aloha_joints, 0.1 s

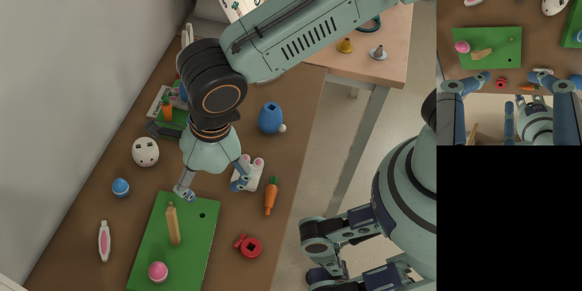R joints -14 7 100 -7 62 153, 432 89 172, 3 -5 -100, -72 -69 2, 71, tips 0 -44 146, 37 22 146, -37 22 146. Torso joints 180. Base. Camera 434 507 807, -3 -61 -79, -100 5 0
[-0.243, 0.126, 1.746, -0.119, 1.074, 2.668, 0.50, 0.000, -0.044, 0.146, 0.037, 0.022, 0.146, -0.037, 0.022, 0.146, 0.180, 0.000, 0.000, 0.000]

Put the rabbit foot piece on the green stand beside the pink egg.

[-0.146, 0.078, 1.903, -0.087, 0.959, 2.715, 0.50, 0.000, -0.044, 0.146, 0.038, 0.022, 0.146, -0.038, 0.022, 0.146, 0.180, 0.000, 0.000, 0.000]
